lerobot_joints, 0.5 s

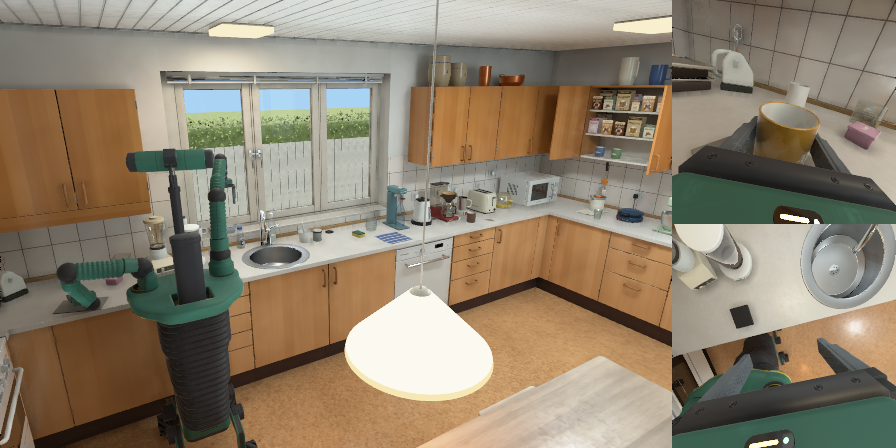R joints 23 5 3 62 0 113 -20, 376 -312 495, 0 0 -100, 0 -100 0, 110. L joints 102 74 36 127 -55 -59 148, 436 529 65, 94 32 -14, 32 -95 0, 78. Torso joints 658. Base. Camera -2155 267 1161, 84 -45 -30, -47 -88 -1
{"right_j1.pos": 23.1, "right_j2.pos": 5.4, "right_j3.pos": 3.1, "right_j4.pos": 61.7, "right_j5.pos": -0.2, "right_j6.pos": 113.0, "right_j7.pos": -20.1, "right_grip.pos": 100, "left_j1.pos": 101.7, "left_j2.pos": 73.9, "left_j3.pos": 35.6, "left_j4.pos": 126.9, "left_j5.pos": -55.3, "left_j6.pos": -58.9, "left_j7.pos": 148.2, "left_grip.pos": 71, "t1.pos": 657.8, "forward.pos": 0.0, "left.pos": 0.0, "turn_left.pos": 0.0}

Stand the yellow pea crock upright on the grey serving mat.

{"right_j1.pos": 23.2, "right_j2.pos": 5.3, "right_j3.pos": 3.0, "right_j4.pos": 61.7, "right_j5.pos": -0.2, "right_j6.pos": 113.0, "right_j7.pos": -20.1, "right_grip.pos": 100, "left_j1.pos": 101.5, "left_j2.pos": 75.1, "left_j3.pos": 35.0, "left_j4.pos": 126.1, "left_j5.pos": -55.9, "left_j6.pos": -59.2, "left_j7.pos": 148.0, "left_grip.pos": 60, "t1.pos": 657.9, "forward.pos": 0.2, "left.pos": 0.1, "turn_left.pos": 0.0}
